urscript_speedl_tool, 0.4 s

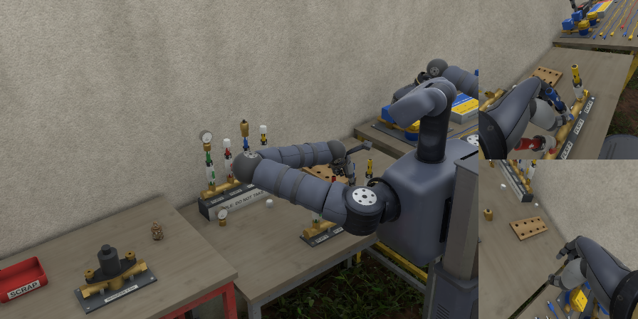R 546 919 1820, -1 100 0, -88 0 48, 23, tips 15 21 124, 15 73 126, 6 43 74, -10 40 66, -22 39 59. L 308 1009 1537, 30 95 0, -5 2 -100, 20, tips 15 -22 124, 15 -72 126, 6 -43 74, -10 -40 65, -22 -39 59. Base. Camera 1173, -4 50 86, 100 8 0

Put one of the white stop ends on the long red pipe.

speedl(in_tool([0.000, 0.000, 0.000, 0.00, 0.00, 0.00]), a=5) # right
rq_move(195) # right
set_thumb([0.000, 0.000, 0.000]) # right
set_index([0.000, 0.000, 0.000]) # right
set_middle([0.000, 0.000, 0.000]) # right
set_ring([0.000, 0.000, 0.000]) # right
set_little([0.000, 0.000, 0.000]) # right
speedl(in_tool([0.031, -0.002, -0.101, 0.00, 0.00, 0.00]), a=5) # left
rq_move(201) # left
set_thumb([0.000, 0.000, 0.000]) # left
set_index([0.000, 0.000, 0.000]) # left
set_middle([0.000, 0.000, 0.000]) # left
set_ring([0.000, 0.000, 0.002]) # left
set_little([0.000, 0.000, 0.000]) # left
set_base([0.000, 0.000, 0.000])
